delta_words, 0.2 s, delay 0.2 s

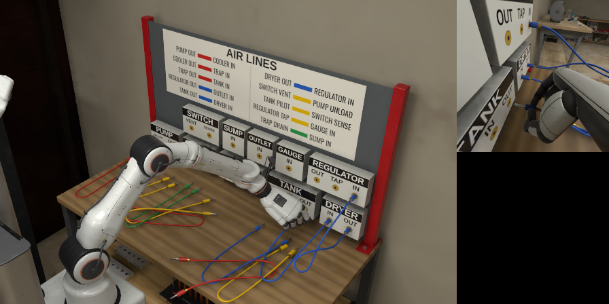R 260 1191 1436, 33 87 36, 73 0 -68, 1, tips 25 49 155, 26 78 157, 9 64 89, -15 61 79, -31 59 72. Base. Camera 1251, 0 53 85, 100 0 0

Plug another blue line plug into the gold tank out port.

R right 9 up 1 away 12 cw 1 close 1t501507497i501493496m500500500r500500500l501499501 B500500500
